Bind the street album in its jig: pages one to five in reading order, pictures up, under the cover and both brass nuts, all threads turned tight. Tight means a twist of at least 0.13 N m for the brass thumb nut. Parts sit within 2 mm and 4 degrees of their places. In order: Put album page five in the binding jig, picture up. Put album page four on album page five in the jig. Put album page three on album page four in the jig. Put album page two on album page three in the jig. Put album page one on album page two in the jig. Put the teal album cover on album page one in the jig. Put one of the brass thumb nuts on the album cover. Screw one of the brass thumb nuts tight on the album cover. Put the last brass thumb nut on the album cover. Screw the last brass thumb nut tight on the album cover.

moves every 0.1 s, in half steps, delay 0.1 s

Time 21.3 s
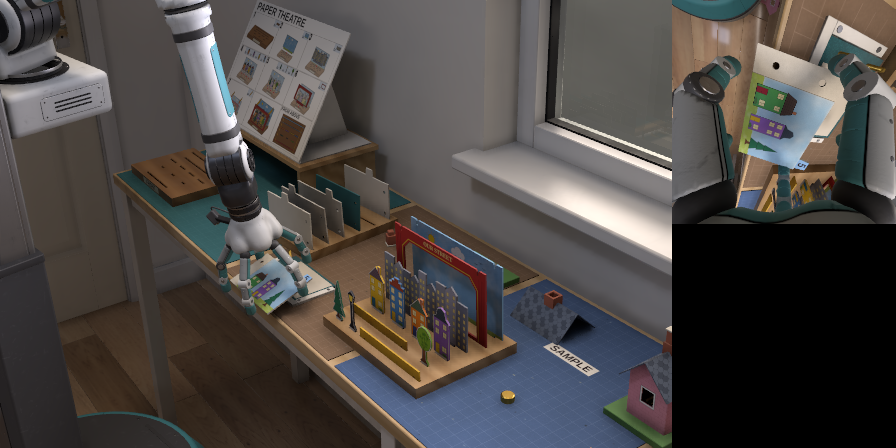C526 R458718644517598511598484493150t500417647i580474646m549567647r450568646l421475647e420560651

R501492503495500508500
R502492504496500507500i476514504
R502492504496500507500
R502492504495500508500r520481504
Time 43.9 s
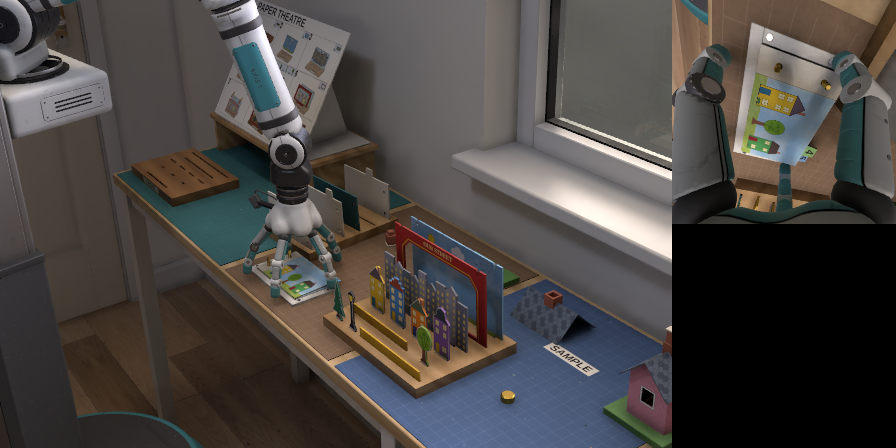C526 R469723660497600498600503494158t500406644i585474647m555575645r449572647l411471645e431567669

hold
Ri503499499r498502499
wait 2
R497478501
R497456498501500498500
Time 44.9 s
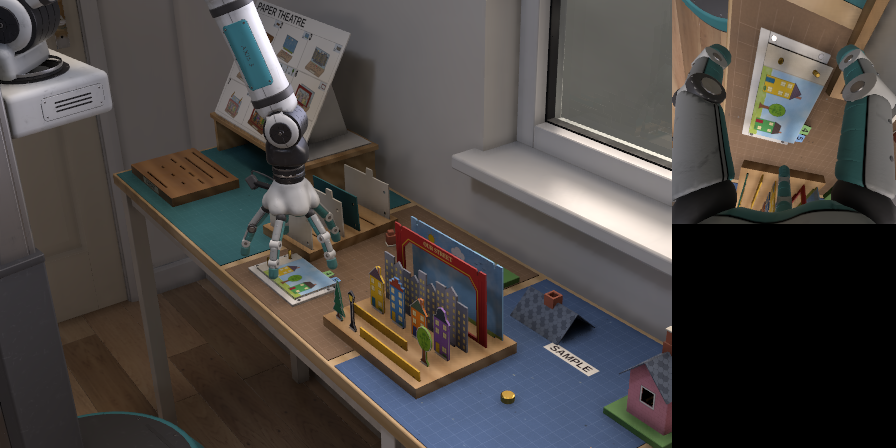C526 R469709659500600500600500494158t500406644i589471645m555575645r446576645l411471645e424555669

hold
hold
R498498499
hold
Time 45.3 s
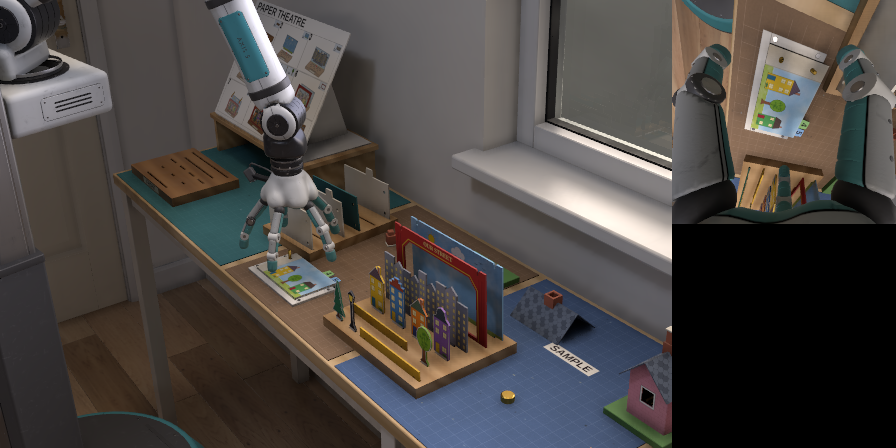C526 R469709660500600500600500494158t500406644i589471645m555575645r446576645l411471645e424555669

R497480505501488498500
R498450515502464497500
R498422522502442497500
R497406527505424496500
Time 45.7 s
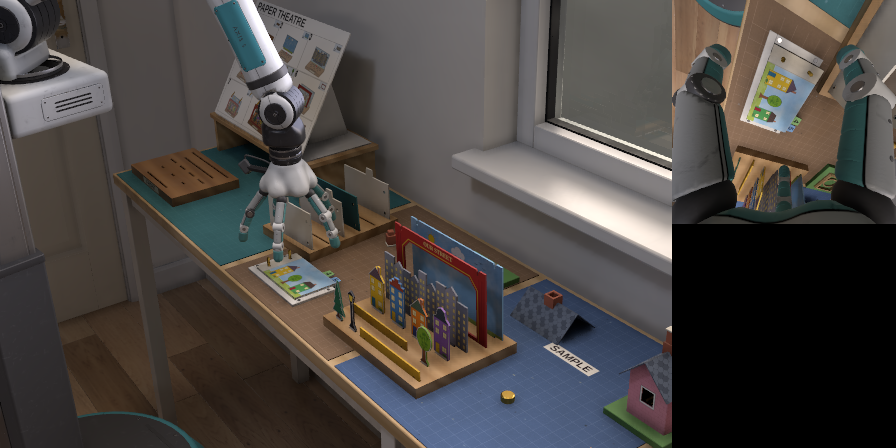C526 R469699662501600501598499519158t500406644i589471645m555575645r446576645l411471645e419547672

R500418531507414497500t500499500m501501500r499501500l499500500
R500458533507410497500
R501490536508408498500
R500500538509408501500
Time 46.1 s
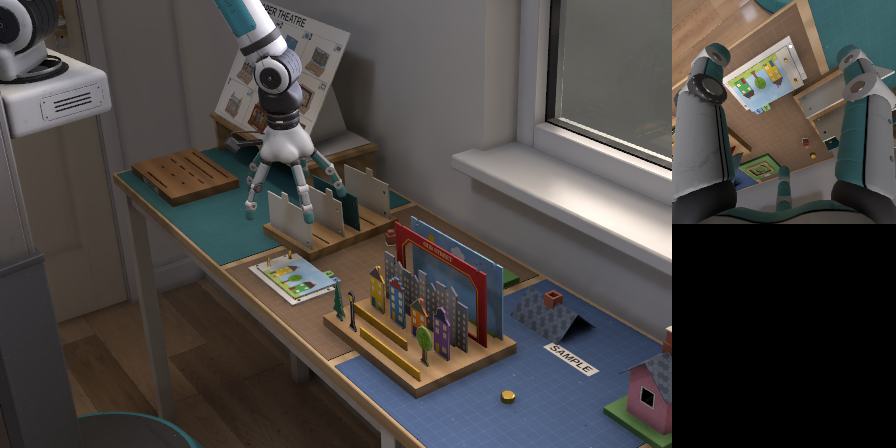C526 R469688670501600507564494577158t500405644i589471645m556576645r445577644l410471644e414540675

R501500540508408503500
R501500543506408501500
R502498542508408503500t500499499i502499499m500501499r500500499l499500499
R500498542507408504500
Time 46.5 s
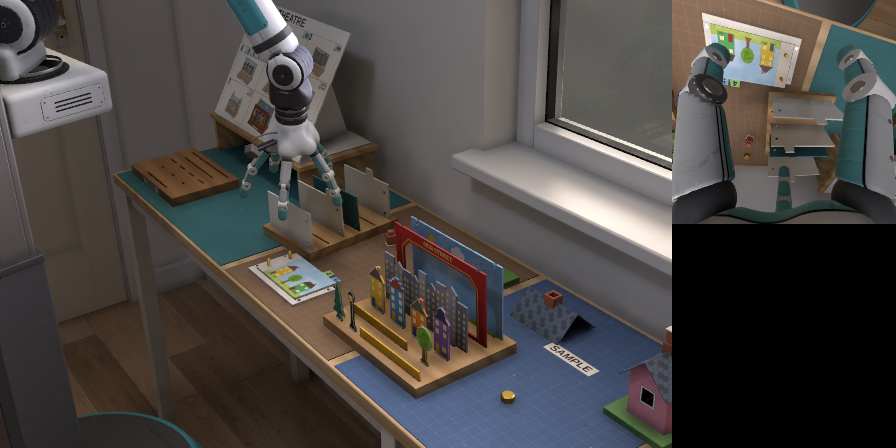C526 R469688679492599510499489599158t500405644i589471645m556576645r445576644l410471644e417542679

R500500542506408506500
R501498543504408505500
R501498540503410507500
R501498540502410508500
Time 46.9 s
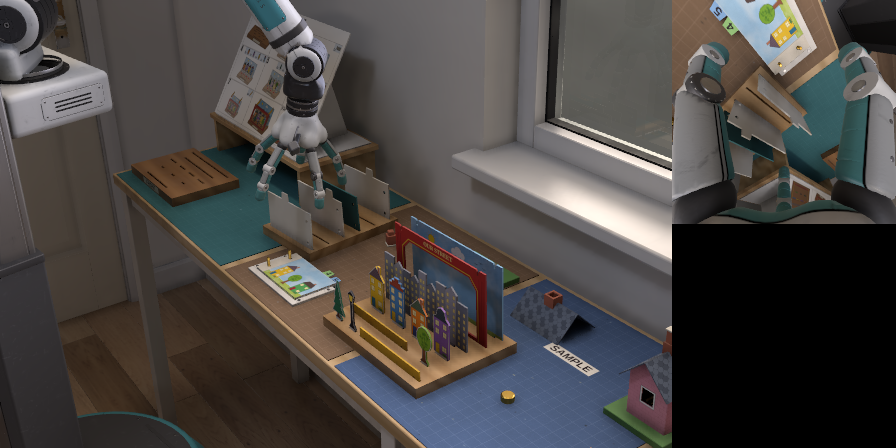C526 R470688687483598505442486580158t500405643i591471644m556577644r445577644l409471644e419545684

R500498538500408507500
R499498535500408507500
R497498531499418506500
R497498527498436503500
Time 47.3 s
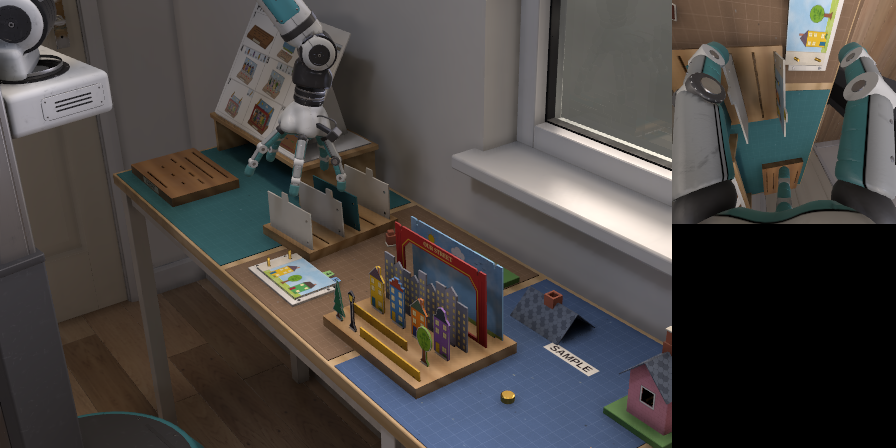C526 R470688695478597491405480524158t500405643i591471644m556577644r445577644l409471644e421547693

R498498518499460502500
R500498507499482502500
hold
R498500499
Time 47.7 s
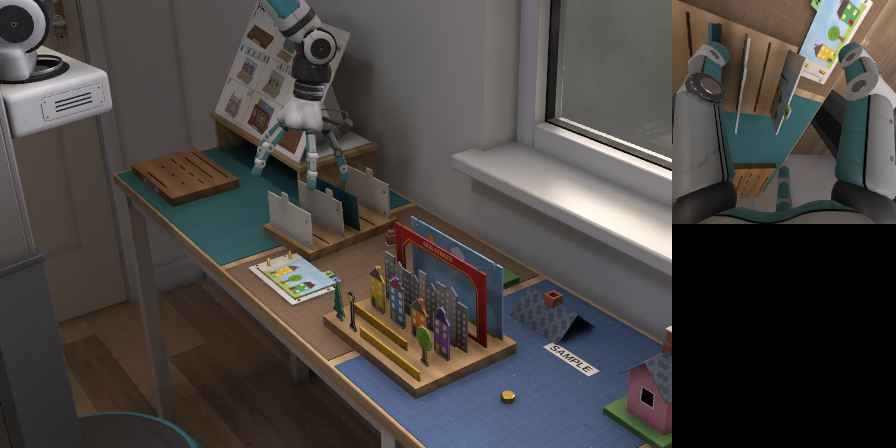C526 R470688698479596484402479499158t500405643i591471644m556577644r445577644l409471644e421548698

hold
hold
R498522499
R500546500
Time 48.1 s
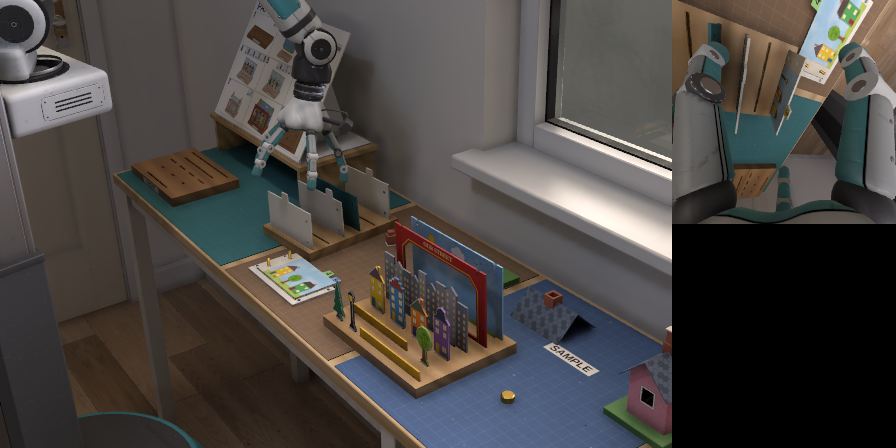C526 R470690698479597484402479499158t500405643i591471644m556577644r445577644l409471644e422549698

R500554500
R500552500
R497548501
R496544500501500498500t500503502i497501501m499498501l502500501
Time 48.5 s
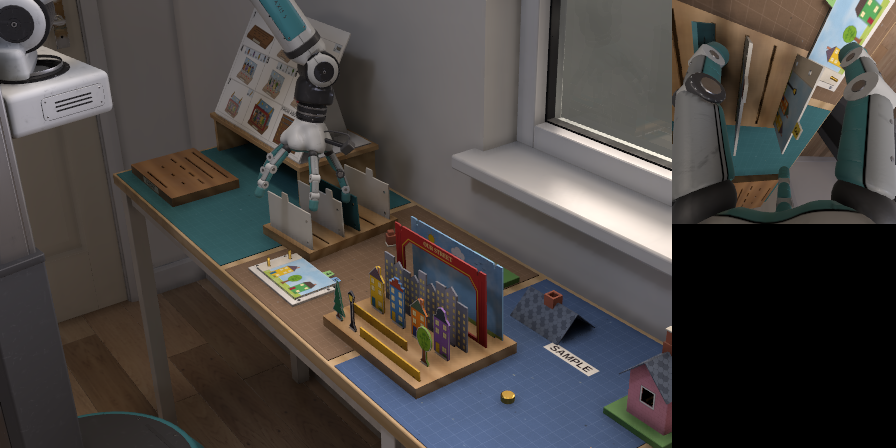C526 R470701698479596484402478500158t500405643i591471644m556577644r445577644l409471644e426556699

R498532499t500501501i498501501m500499500l501500500
R498522499t500504502i493502503m496495503r502497502l506501503
R498512499t500501501i500500501m499499501r499501500l501500501
Ri501500500r501499501l501500501
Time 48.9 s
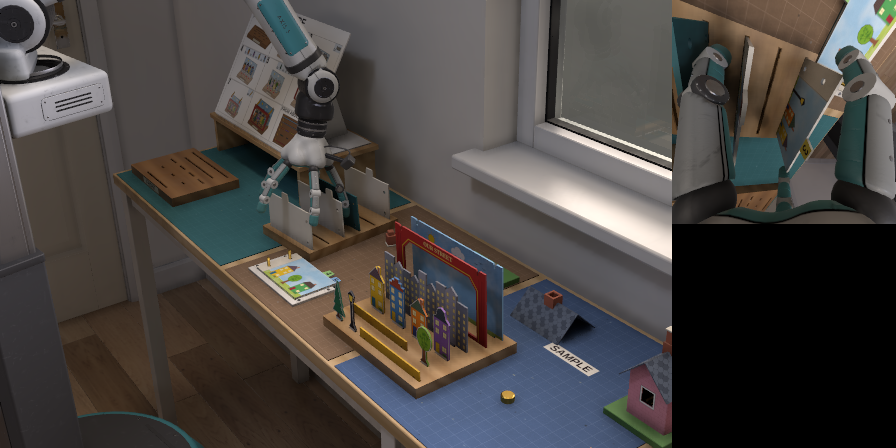C526 R470708698479597485402479500158t500407645i587472646m554575645r445576644l412471645e429561699

Rt500503501i496501502m498497502r502497502l504501502
Rt500501500i497501501m499499501r501499501l502501501
Rt500504501i494502501m498496501r502497502l505502501
Rt500504500i496501500m497496500r503495501l505502500
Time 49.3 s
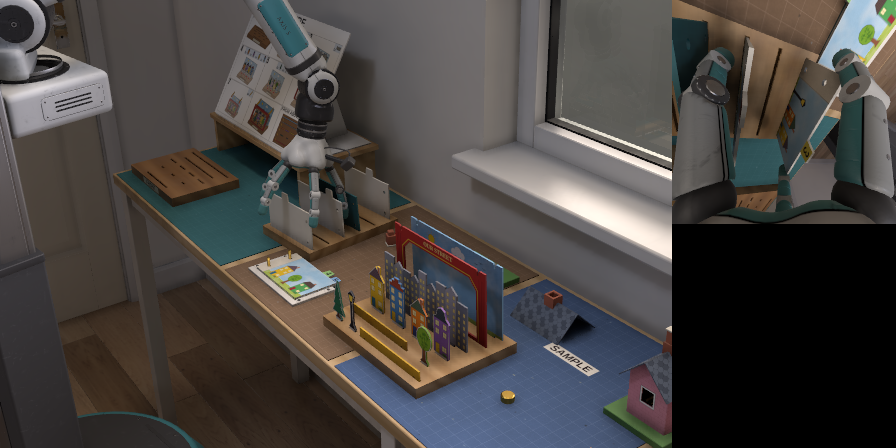C526 R470708698479597485402479500158t500410646i584473647m553573647r446574646l415472647e429562699

Ri496501500m497496500r503496501l505502500
Rt500502500i497501500m497496500r503496501l504501500
Rt500504500i501500500r500501500
Rt500502501i496502501m498497501r503496502l504501501
Rt500504502i491503503m496494502r506492503l507502502
Rt500503502r506491503l507502502
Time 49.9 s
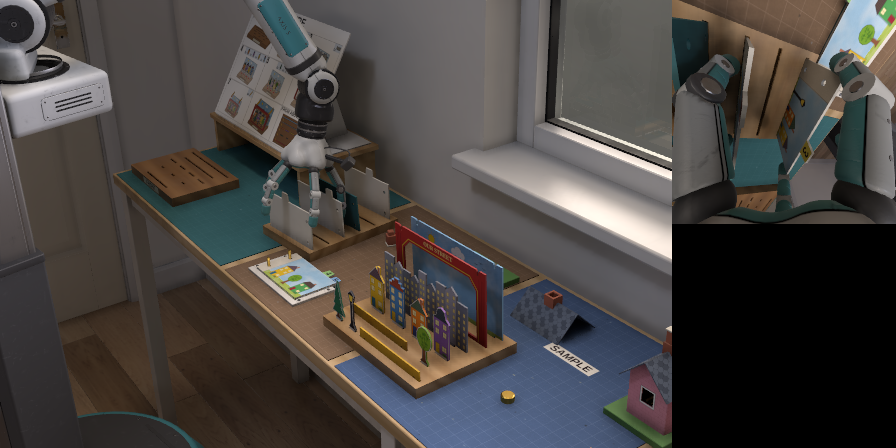C526 R470708698479597485402479500151t500416647i581473647m547565648r449570647l424475648e429562699

hold
hold
Ri492504502
Rl503501501
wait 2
R498490499
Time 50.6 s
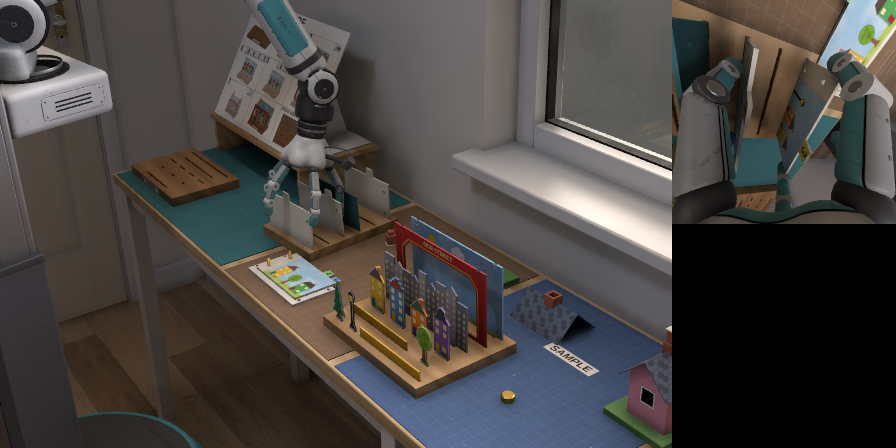C526 R470708699479597485402479500145t500419649i580472647m545561649r448568647l427476649e429562699

R498484499
R497488498
R496494500
hold
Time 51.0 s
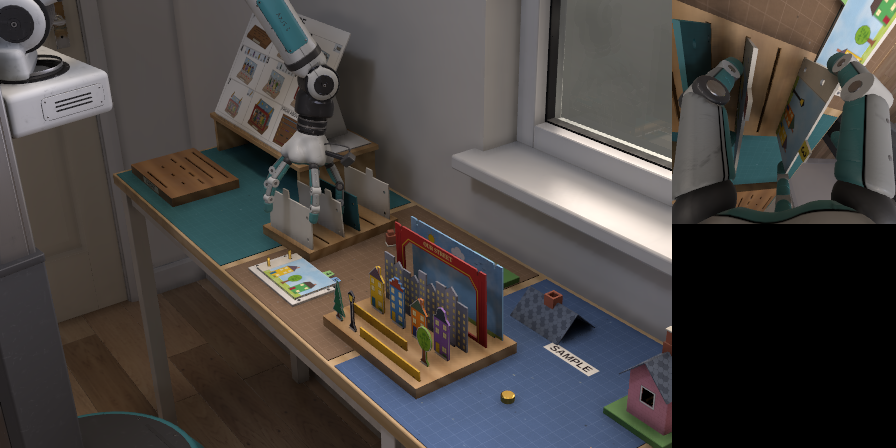C526 R470706698479597485402479500145t500419649i580472647m545561649r448568647l428475649e428560699

hold
R498484499
R498464499
R498436499
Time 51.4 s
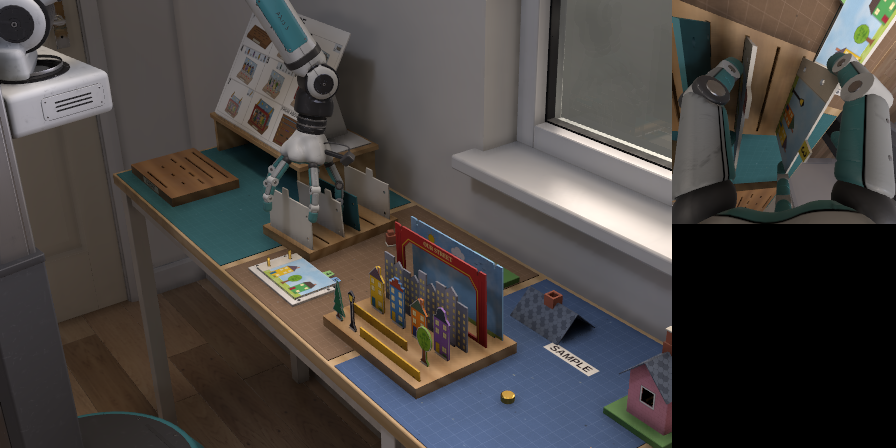C526 R470704699479597485402479500145t500419649i580472647m545561649r448568647l428475649e427557699

R498412499
R498402499
R498402499
R498402499t500498498i499503500m504506498r504499500l492498498
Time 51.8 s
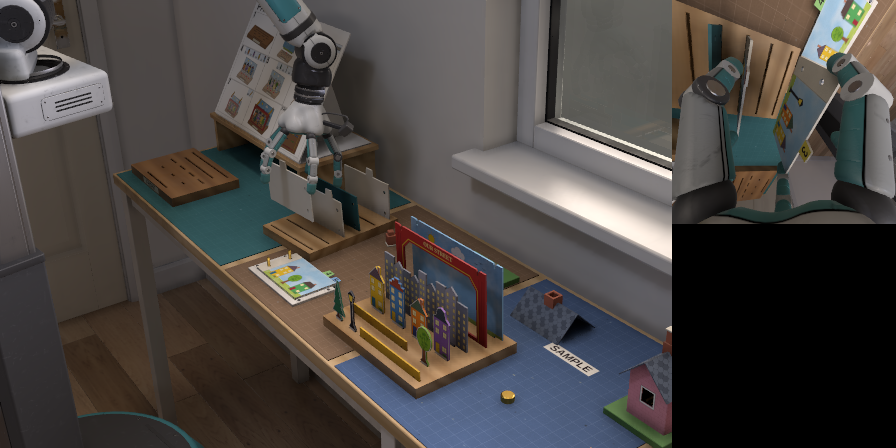C526 R470688698480597485402479499145t500419649i580472647m545561649r448568647l429476649e420547698

R496408495499506502500
R486432473499536502500r505498499
R477458446501568503500i497503500l497499498
R471480430500580504500i496503500r505497500l499500499
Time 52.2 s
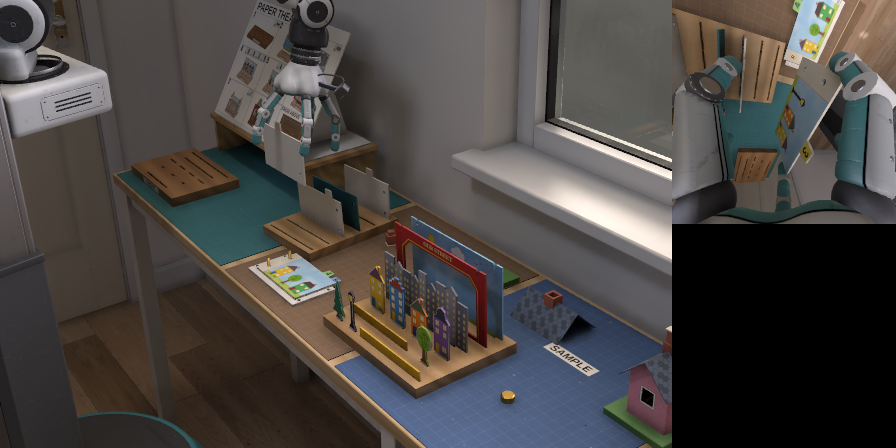C526 R468668695477597489404479518151t500417647i582473646m548567647r450569646l422475647e410536692

R468492423500582504500i495504501
R466496422500582504500i494504502r505496502
R463498423500582504500
R465498424501582503500i493504502
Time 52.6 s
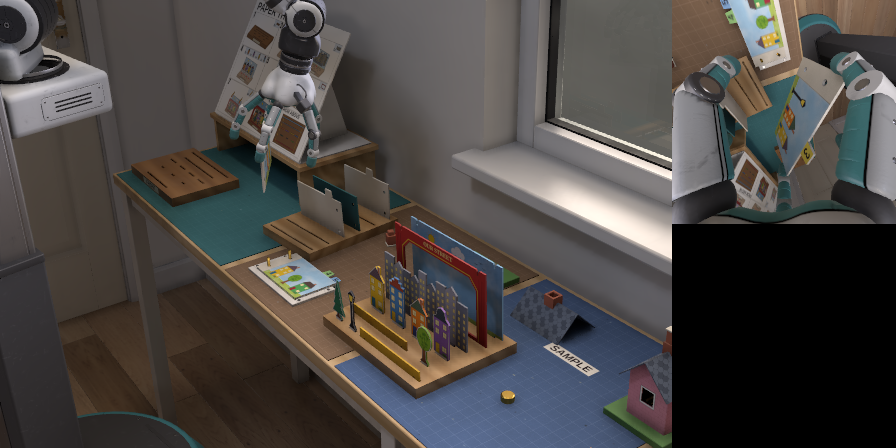C526 R461666678472596506434476571151t500417647i582474645m549567647r450569645l421475647e408533679

R465498424501582503500i493504502r505495503
R463498423501582503500i492504503r506494503
R462500425501582503500
R461498426503580502500i492504503r507493503
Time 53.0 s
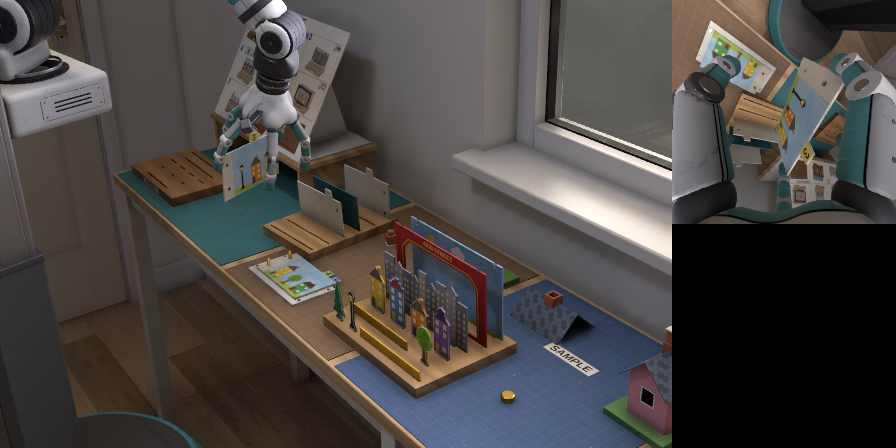C526 R455666664478595521483475595151t500417647i581474645m549567647r450569646l421475647e403531670

R461498426503580502500i491504503r507493503
R458502427502582501500r507492503
R459508430502582501500i490505503
R463528442502580501500r508492503
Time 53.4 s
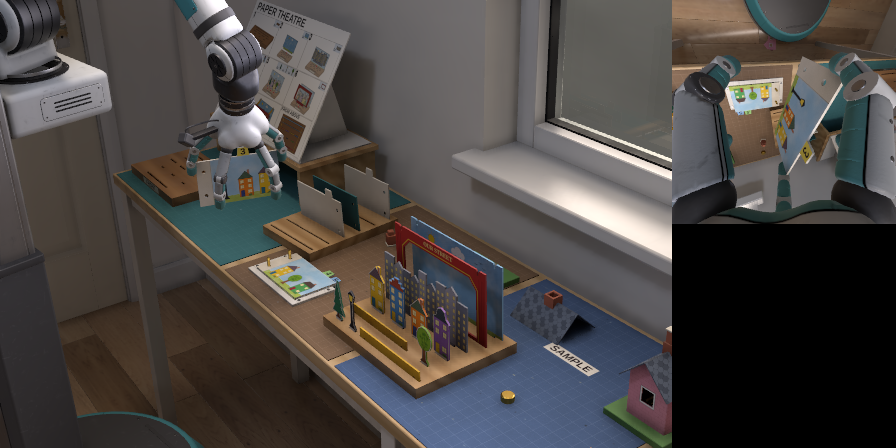C526 R446667646497594534550472582151t500417647i581473646m549567647r450568646l421475647e393529657

R471550456503580499500i490506503
R477566469503582499500i489506503r509492503
R483572478501580498500
R488566485501570498500
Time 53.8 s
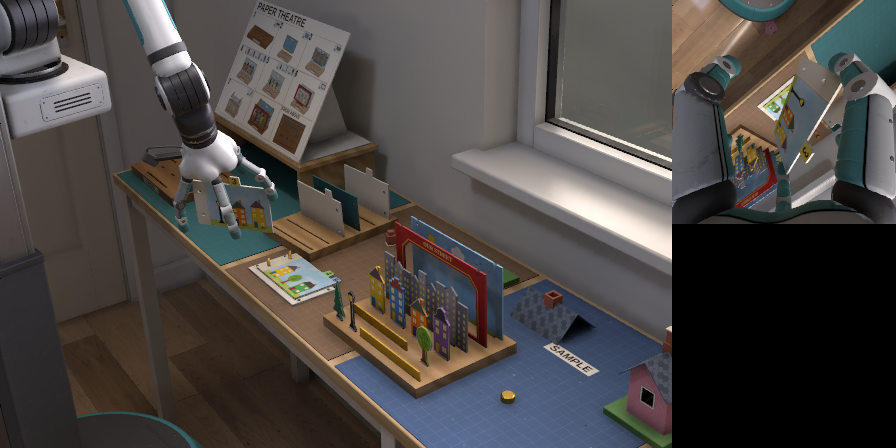C526 R441677637515593533585471543151t500417647i581473646m549567647r450568646l421475647e392531650

R490558489501560498500i488507503r510491503
R491556492498552499500
R489564491498534499500
R493572489500516500500i487508503r511491503
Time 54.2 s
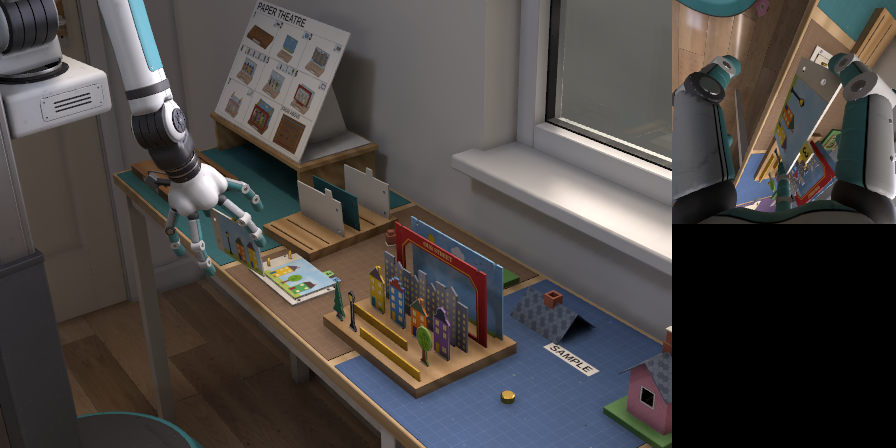C526 R440691633530593522595470498151t500417647i580473646m549567647r450568646l421475647e396537643

R497578493500506500500
R502580501r512490503
R506576506
R511564509i486508503
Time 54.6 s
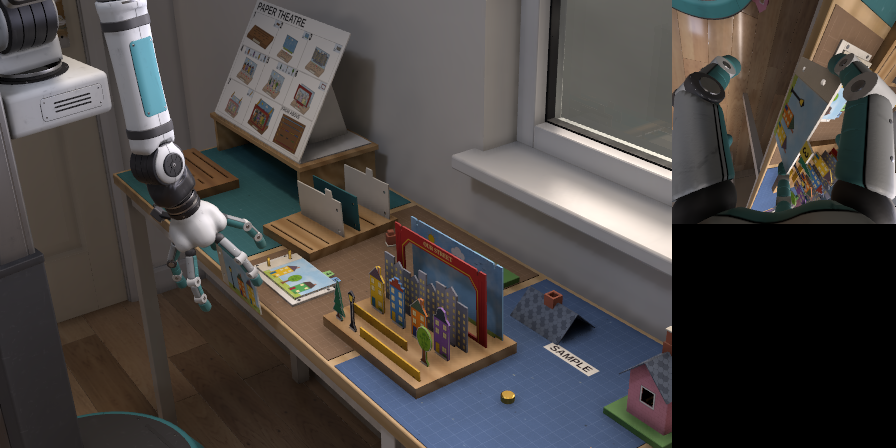C526 R439709632531593520595470491151t500417647i580473646m549567647r450568646l421475647e403551635

R521538515r512490503
R531512522499500497500i486509503r513489503
R535500524501500494500
R533502523505500492500
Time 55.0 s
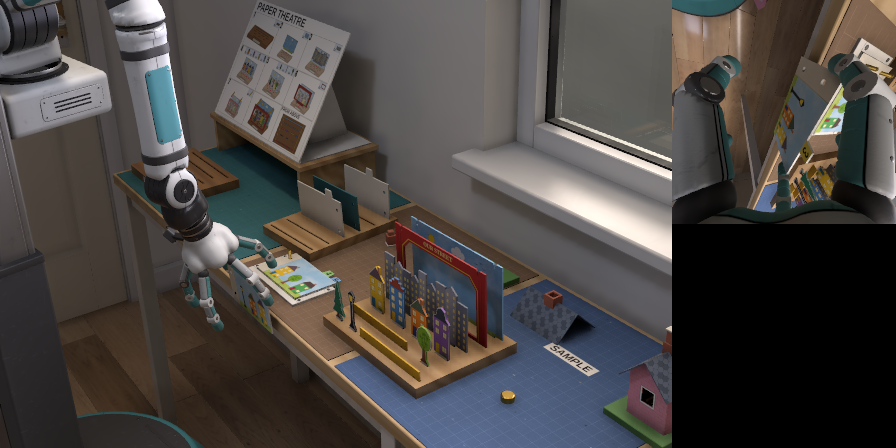C526 R445718635532592520595469491151t500417647i580473646m549567647r450568646l421475647e411560635

R529510521508500486500i485509503r514489503
R526516519513500480500
R523520517516500475500i485510503
R520524513517500473500
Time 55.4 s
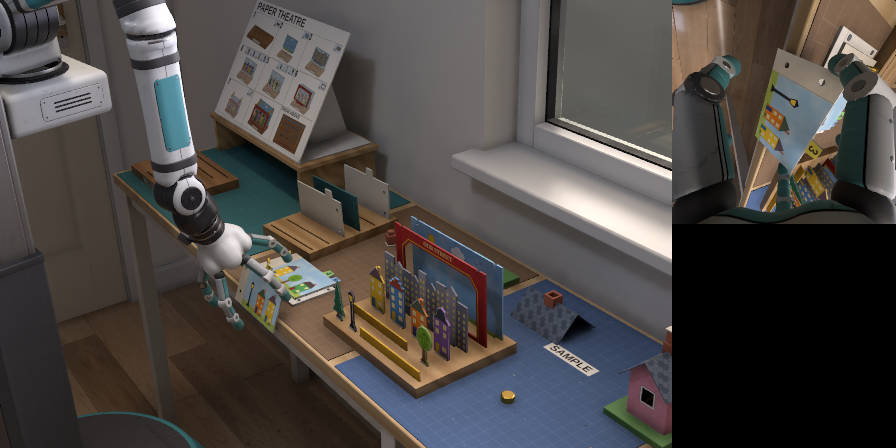C526 R451721640543586527590459488151t500417647i580473646m549567647r450568646l421475647e413568632

R516526512518502471500i484510503r514488503
R514526511518502471500
R509518508510500485500i484510503r515488503
R504504505497500505500
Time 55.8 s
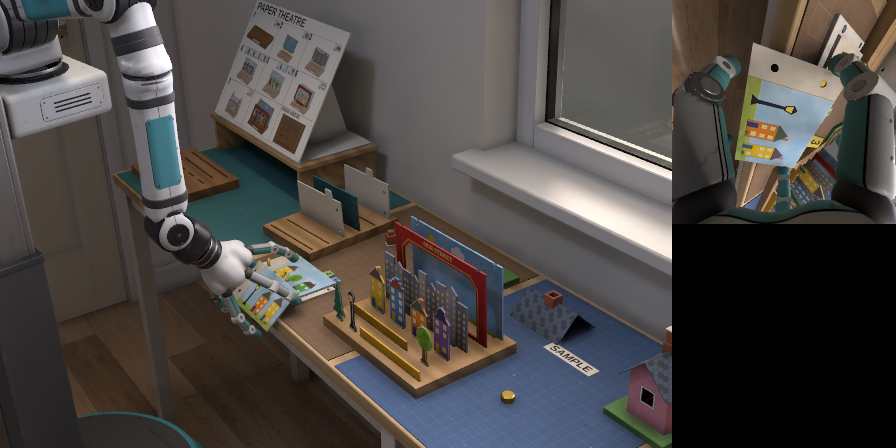C526 R455726642558573536581445482151t500417647i580474646m549567647r450568646l421475647e412579626

R504486505483500527500i483511503
R506474506475500541500r515487503
R506472506473500540500
R504474505478500536500i483511503
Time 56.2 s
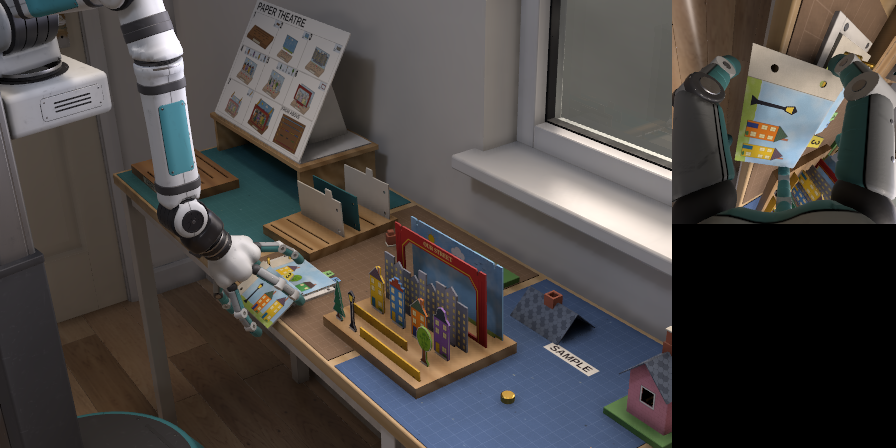C526 R456724643545584529589457487151t500417647i580474646m549567647r450568646l421475647e416571634

R504476505480500532500r516487504
R507480504481500526500r516486504
R506484506487500518500i482511504
R504488505492500514500
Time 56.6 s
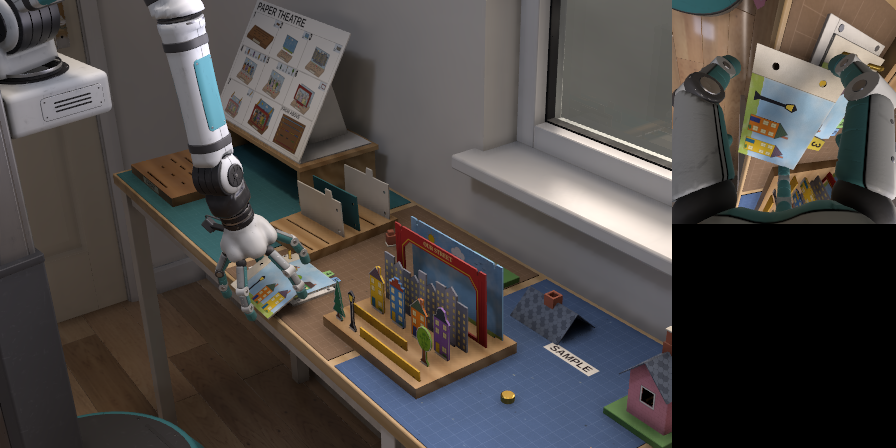C526 R457720643523596515597478492151t500417647i580474646m549567647r450568646l421475647e420561647

R502490504494500510500i481511504r517485504
R502492504495500508500
R502492504495500508500
R502492504496500507500r517485504
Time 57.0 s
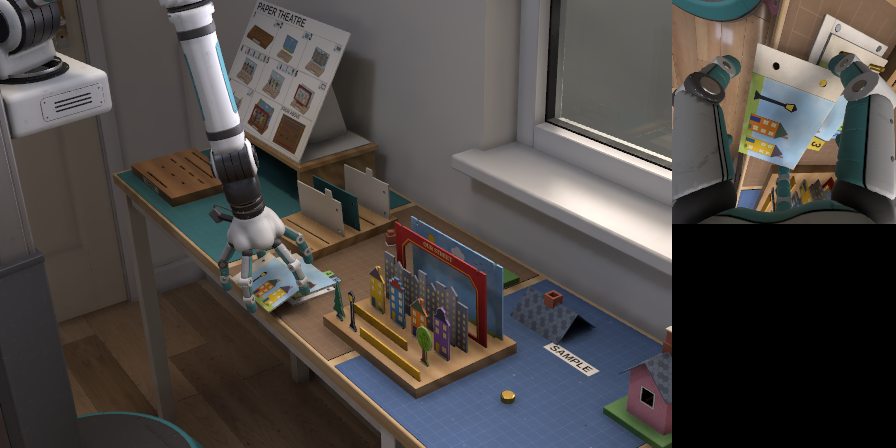C526 R458718644514599509599486493151t500417647i580474646m549567647r450568646l421475647e421559652

R502492504496500507500i480511504
R501492503495500508500r517484504
R501492506495500508500r518484504
R508492514494500510500i479512504
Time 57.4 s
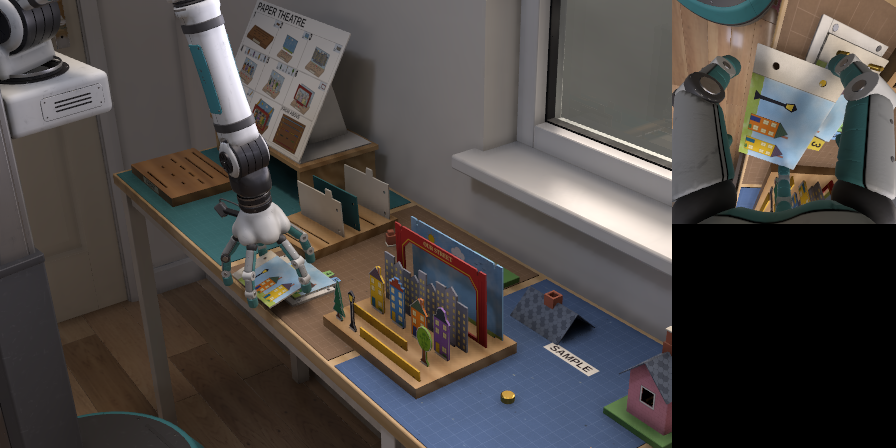C526 R459717645508599505599492494151t500417647i580474646m549567647r451568646l421475647e422558655

R513492520492500514500
R516492524492500514500
R518492528492502514500
R526496542492502514500i478512504r518483504
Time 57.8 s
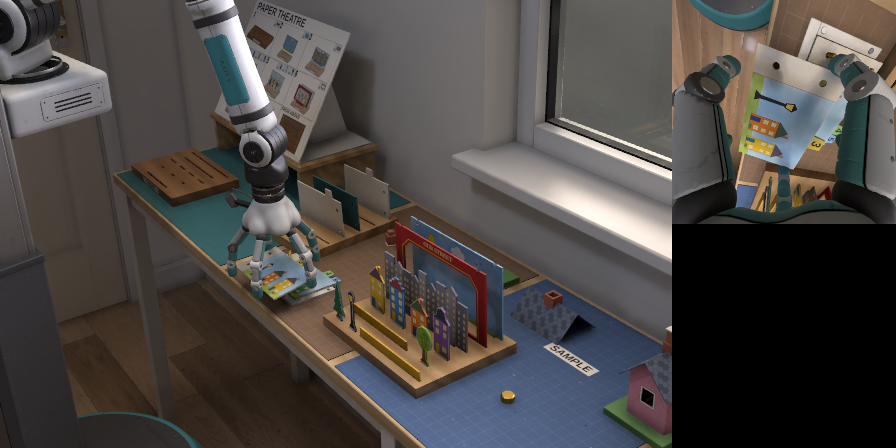C526 R461716648500600500600500494150t500417647i580474646m549567647r451568646l421475647e424559661

R533502553490500513500
R527508548492500509500r519483504
R518510532497500505500i477512504
R508506514
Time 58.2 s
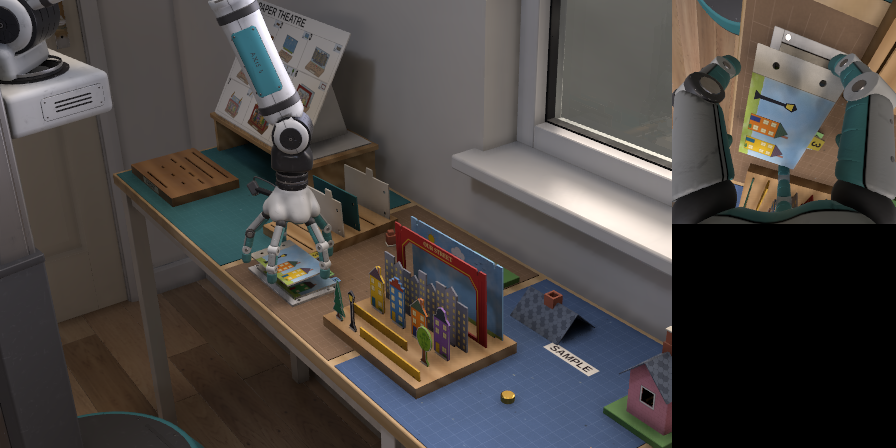C526 R468717659490599493599509493150t500417647i580474646m549567647r451568646l421475647e430563672

R501500503500500500500
R497498501i477513504r519482504
hold
R497498501i476513504
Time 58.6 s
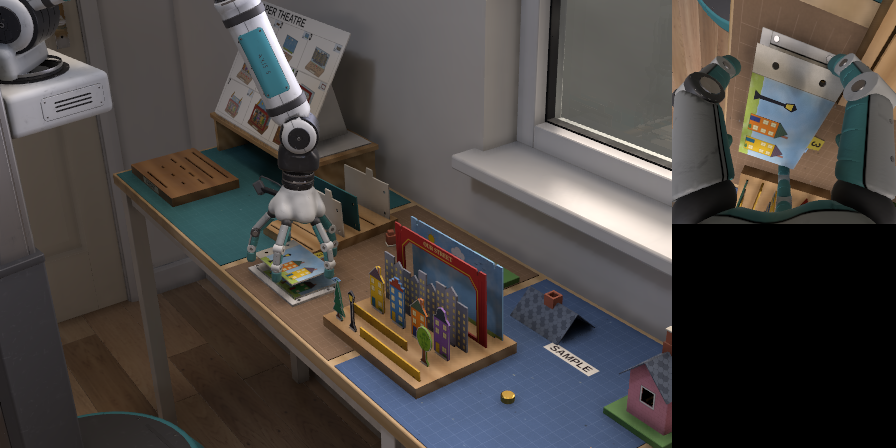C526 R469717660490599493599510493150t500417647i580474646m549567647r451568646l421475647e430564672

Rr520482504
R498498499
R499502502499500502500i476514504
R501504503498500503500r520481504
R502506504
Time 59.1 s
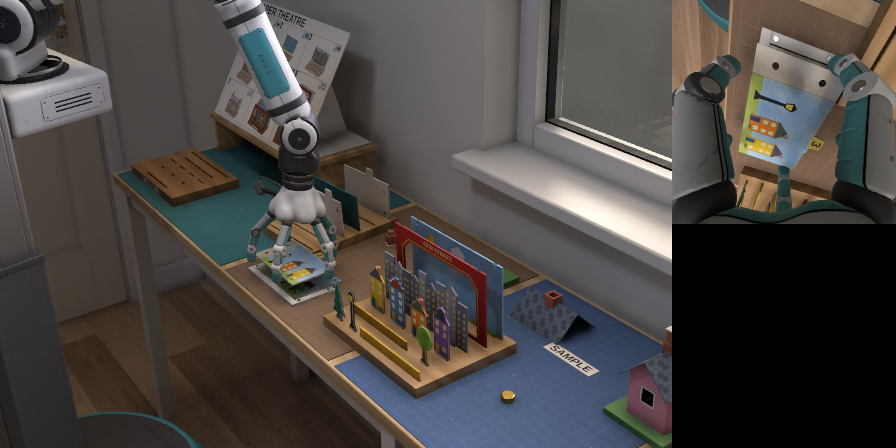C526 R469718660489599493599511493150t500417647i580474646m549567647r451568646l421475647e430565672

R501506503499500502500i475514504
R497506501r521481504
R497508501
R497508501501500498500r521480504
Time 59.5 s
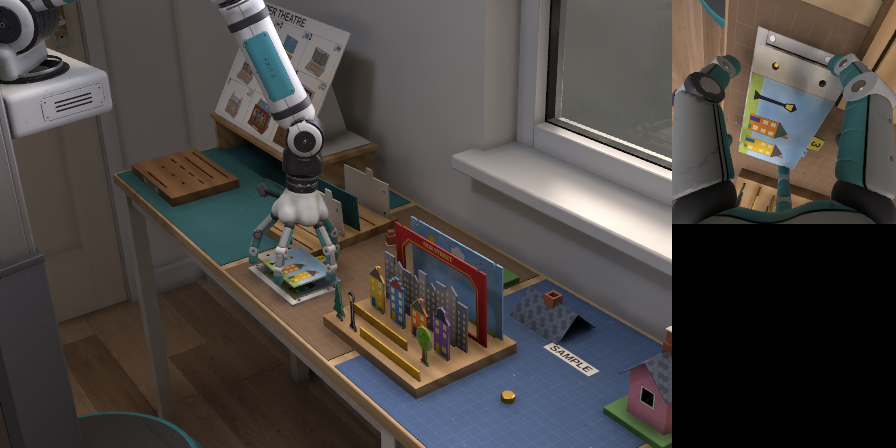C526 R469720660487599492599512493150t500417647i580474646m549567647r451568646l421475647e431567673

R496510500504500493500
R494514499507500488500i475515504
R494512499506500490500t500496500i478514506m502503500r519483506l496499500
R495504497i479513506r519484506
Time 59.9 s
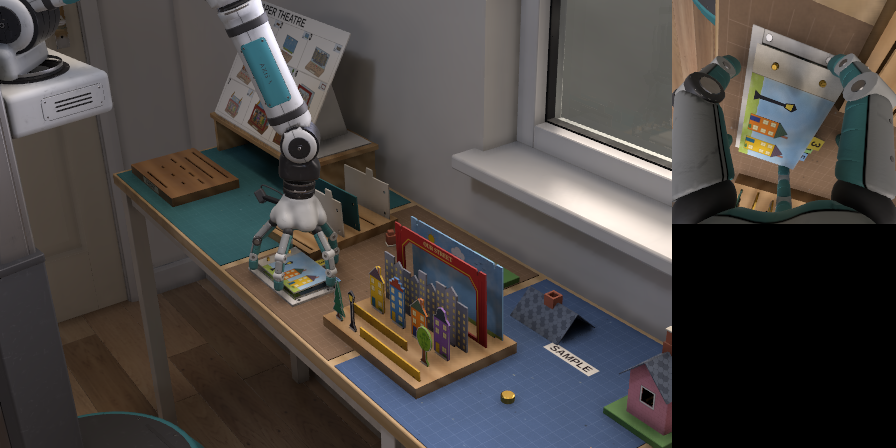C526 R469722660492600495599508494150t500417647i580474646m549567647r450568646l421475647e431568671

hold
R496496500t500496500i483512506m503504500r517487506l496498500
R496496500t500498500i482512506m502502500l498499500
Rt500495499i486510505m503504499r514490505l496498499
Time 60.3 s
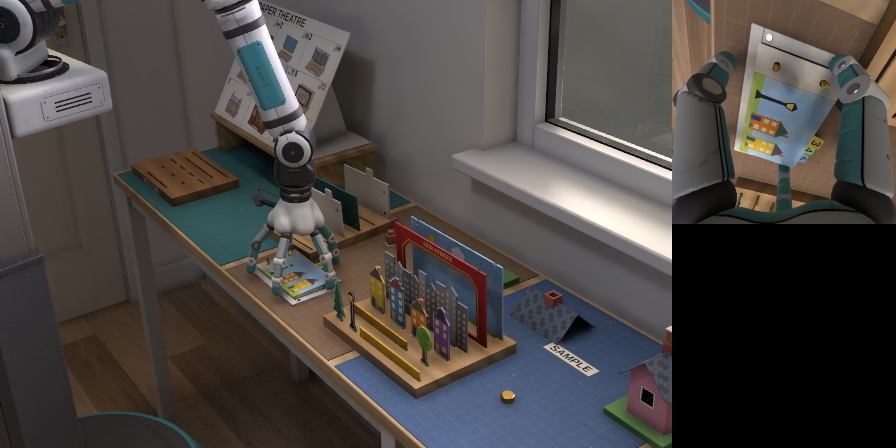C526 R469723660494600496600506494158t500411647i581475648m552572647r451569648l415473646e431568670

Rt500496498i488508503m502503498r512492503l496499498
Ri489507503r510493503
Ri491506503r509494503
Ri492505502r508495502
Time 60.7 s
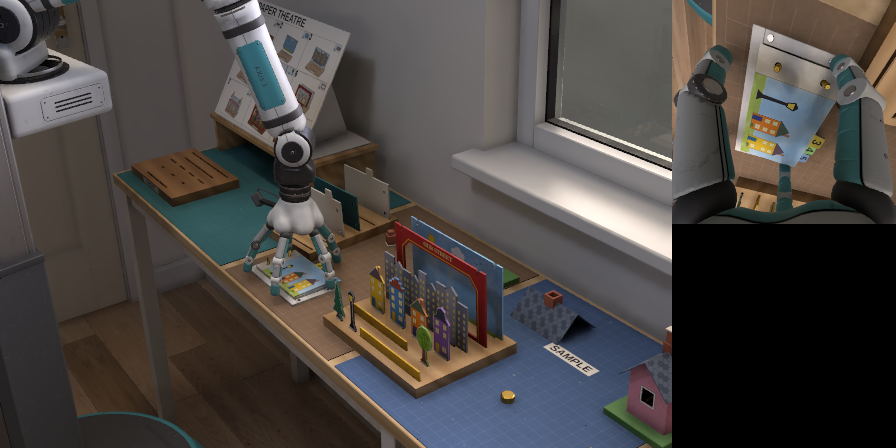C526 R469723660494600496600506494158t500407645i582475648m554575645r451570648l412471645e431568670

Ri493504502r506496502
Ri495504501r505496501
Ri496503501r504497501
Ri497502500r502498500
Ri498501500r501498500
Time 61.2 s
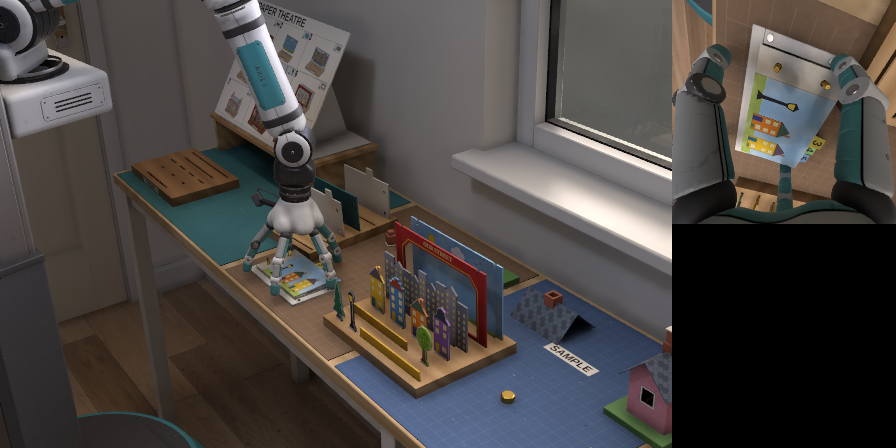C526 R469723660494600496600506494158t500407645i583475648m555576645r451571648l411471645e431568670

Ri499500500r500499500
Ri501499500r499500500
Ri502499499r499501499
Ri503499499r498501499
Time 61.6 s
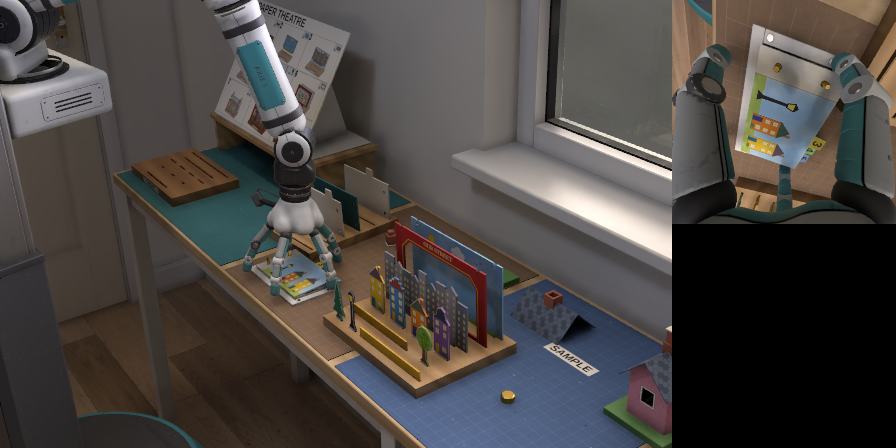C526 R469723660494600496600506494158t500407645i584474647m555576645r450572647l411471645e431568670

Ri504498498r497503498
Ri504497498r496503498
Rr497503499
hold
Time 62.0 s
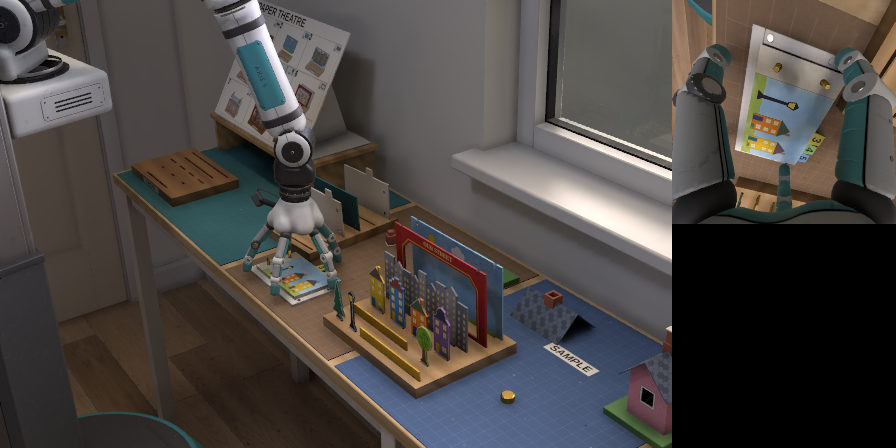C526 R469723660494600496600506494158t500407645i588471645m555576645r445576645l411471645e431568670

hold
Ri501500500
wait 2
R496478500501500498500
R497458498502500497500
R497436498505500492500
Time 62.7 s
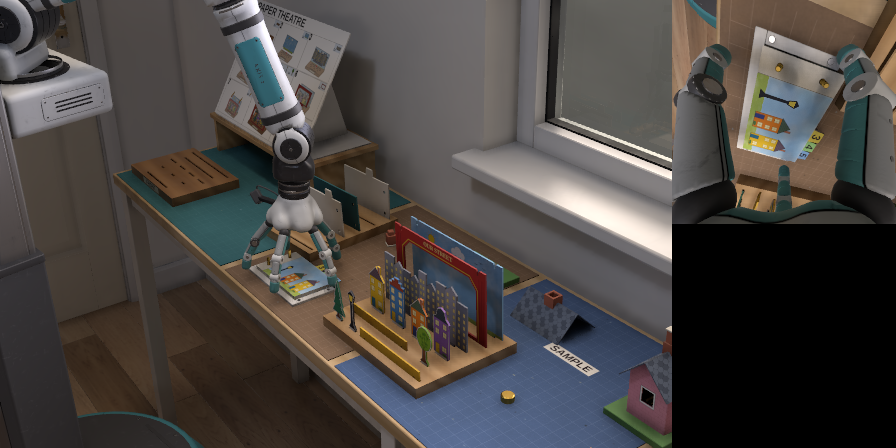C526 R469719660495600497600505494158t500407645i589471645m555576645r445576645l411471645e429564670

R492426497506500490500
R495448497504500493500
hold
hold
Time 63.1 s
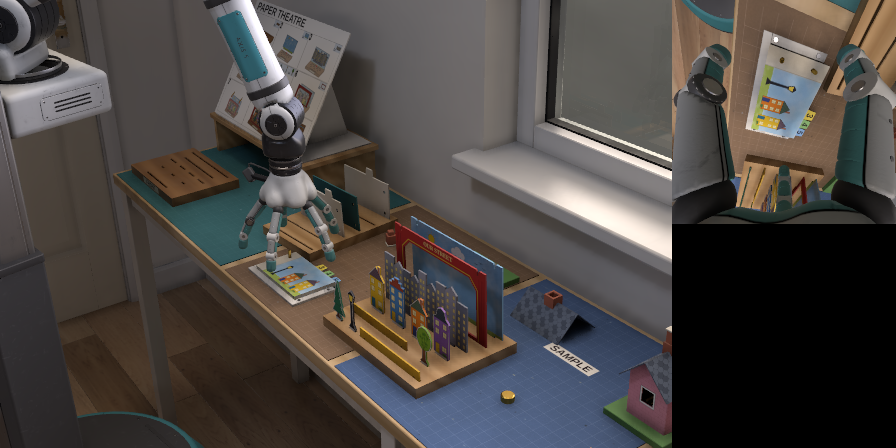C526 R468708659500600500600500494158t500407645i589471645m555576645r445576645l411471645e424554669

hold
R497498501
hold
R504480509500488500500
R513448525501464498500
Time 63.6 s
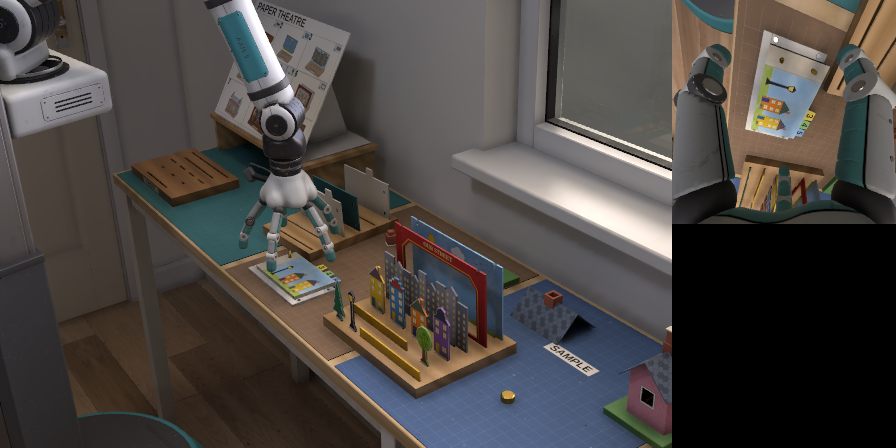C526 R468708660500600500600500495158t500407645i589471645m555576645r445576645l411471645e424554670

R522420540502440497500
R528404550505422496500
R530420557507412497500t500499500i501500500m501501500
R535460562506408499500
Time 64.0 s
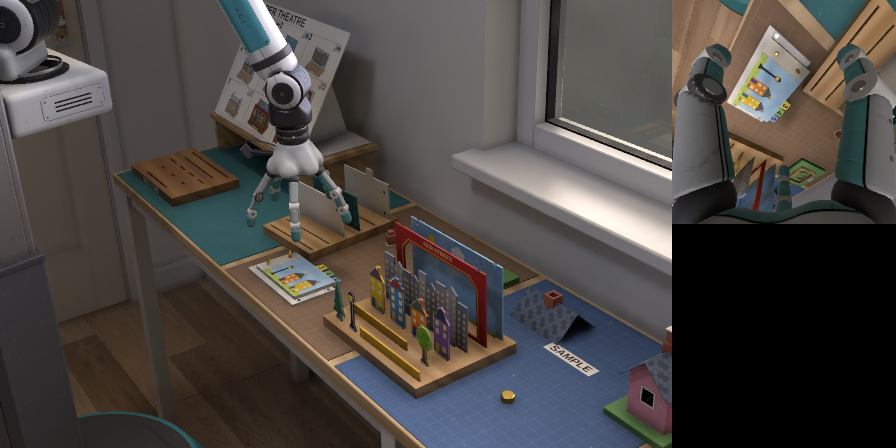C526 R473693667502600502594498535158t500407645i589471645m555576645r445576645l411471645e418545675

R540492565506408499500
R544502570507408500500
R544500573507408500500
R543498574506408501500
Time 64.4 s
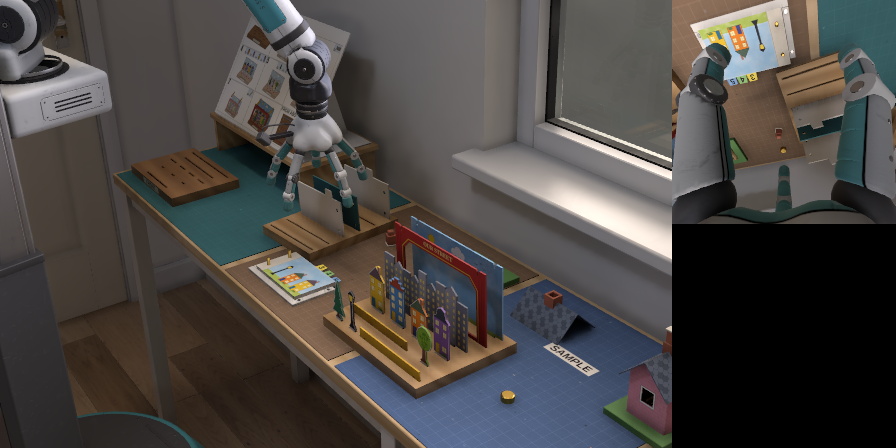C526 R482689682499600507548494587158t500405645i590471644m556577645r445576645l411471645e420546682

R542498576505408503500t500499499i500500499m500500499r499501499l499499499
R544498577505408503500
R544498577505408503500
R543498574505408503500
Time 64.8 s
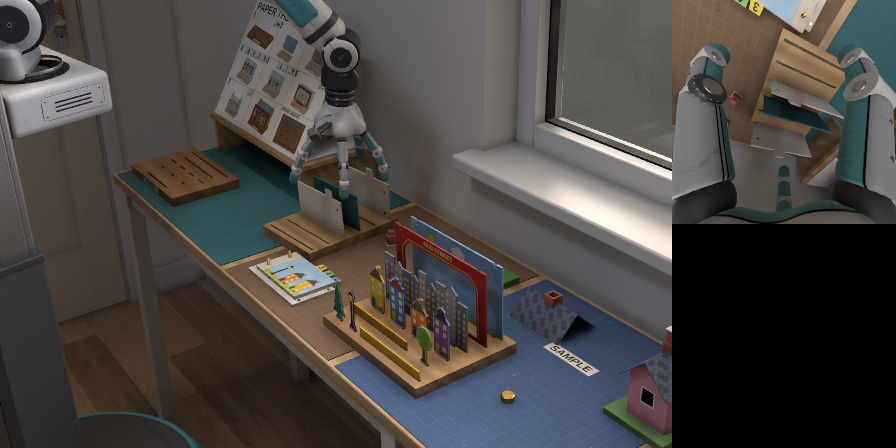C526 R493688701490599507471490595158t500405644i590471644m555576644r445576644l410471644e427557693

R543498571504408505500
R539498569501410506500
R535498564501410506500
R534498559500408504500
